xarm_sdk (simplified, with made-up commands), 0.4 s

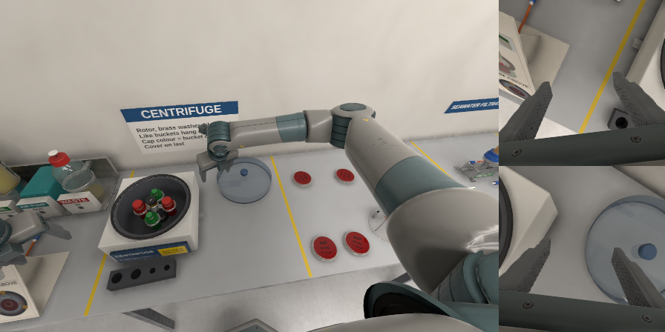R 669 -62 157, 36 9 -93, 23 -97 0, 90. L 511 431 199, 31 14 -94, 40 -92 0, 90. Base. Head -18 46. Camera 133 -23 743, 66 -22 -72, -31 -95 0
right.set_servo_cartesian([668.8, -61.8, 156.9, -179.8, -21.6, 13.4])
right.set_gripper_position(595)
left.set_servo_cartesian([511.1, 431.2, 199.1, -179.7, -19.9, 23.5])
left.set_gripper_position(594)
base.move(0.0, 0.0, 0.0)
head.move(-18.1, 46.0)

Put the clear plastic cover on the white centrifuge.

right.set_servo_cartesian([710.6, -177.6, 129.3, -180.2, -22.2, 5.2])
left.set_servo_cartesian([511.0, 431.4, 199.0, -179.7, -19.9, 23.5])
base.move(0.1, -0.1, 0.0)
